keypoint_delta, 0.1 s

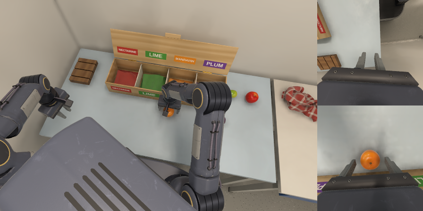R 56 963 432, 0 100 0, -98 0 20, 88. L -404 761 329, 1 100 0, -39 0 -92, 26. Base. Camera 1003, 0 90 43, 100 0 0

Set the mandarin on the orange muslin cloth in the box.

R500513500501501501501500501 L500500500 B500500500
